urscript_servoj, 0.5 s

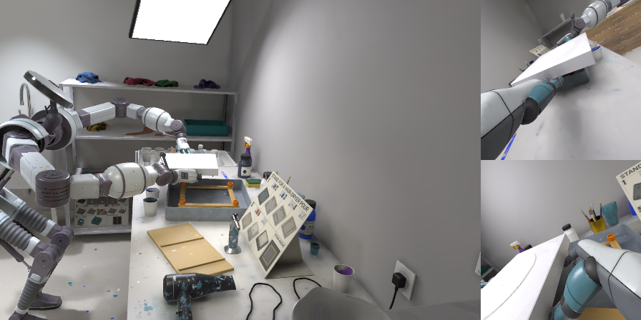R joints 116 56 -84 98 107 -22 47, 861 -118 932, -1 88 -48, 100 2 1, 76, tips 22 -9 152, 22 119 155, 8 54 93. L joints -35 121 63 90 138 -45 -53, 807 280 879, 4 -17 -98, -45 87 -17, 36, tips 73 -128 92, 37 -179 117, 7 -190 126. Torso joints 274. Base. Camera 938 -1931 1560, 10 96 -27, 99 -8 8
servoj([2.0294, 0.9797, -1.4610, 1.7031, 1.8656, -0.3887, 0.8123]) # right
rq_move(93) # right
set_thumb([0.022, -0.009, 0.152]) # right
set_index([0.022, 0.119, 0.155]) # right
set_middle([0.008, 0.054, 0.093]) # right
servoj([-0.6043, 2.1144, 1.0916, 1.5791, 2.4108, -0.7909, -0.9211]) # left
rq_move(178) # left
set_thumb([0.073, -0.128, 0.092]) # left
set_index([0.037, -0.179, 0.117]) # left
set_middle([0.007, -0.190, 0.126]) # left
set_torso([0.274])
set_base([0.000, 0.000, 0.0000])

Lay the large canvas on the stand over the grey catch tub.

servoj([1.9144, 0.9319, -1.2464, 1.3843, 2.1864, -0.6359, 0.3609]) # right
rq_move(95) # right
set_thumb([0.024, -0.008, 0.152]) # right
set_index([0.023, 0.117, 0.156]) # right
servoj([-0.6382, 2.3264, 1.1012, 1.4829, 2.4141, -0.6759, -0.8214]) # left
rq_move(176) # left
set_thumb([0.072, -0.128, 0.092]) # left
set_index([0.039, -0.180, 0.116]) # left
set_middle([0.007, -0.189, 0.126]) # left
set_base([0.000, 0.000, 0.0001])
